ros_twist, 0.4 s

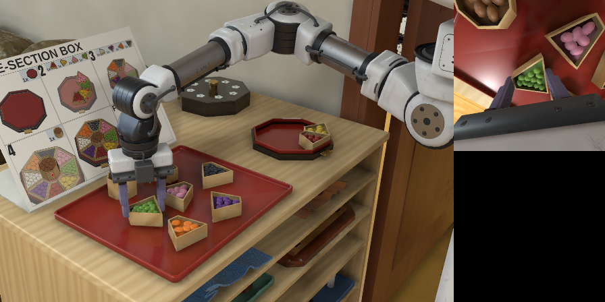R 644 344 36, 0 0 -100, -49 -87 0, 57. Base. Camera -80 922 630, 59 -66 -46, -74 -67 1

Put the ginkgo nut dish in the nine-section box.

twist: {linear: {x: 0.001, y: -0.101, z: 0.142}, angular: {x: 0.00, y: 0.00, z: 0.04}}
gripper: {position: 0.053}
cmd_vel: {linear: {x: 0.000, y: 0.000}, angular: {z: 0.000}}
